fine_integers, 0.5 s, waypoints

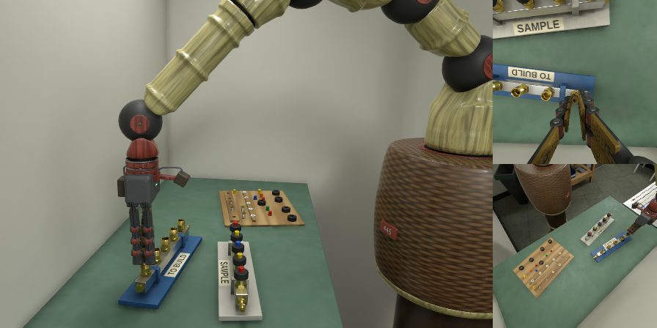R 750 -47 937, 0 0 -100, 26 97 0, 13. Base. Camera 771 769 1333, -27 -93 -24, -96 27 3
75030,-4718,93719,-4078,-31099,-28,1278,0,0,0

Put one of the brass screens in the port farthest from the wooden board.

75033,-4689,93641,-4076,-31094,-20,2292,-3,-22,0
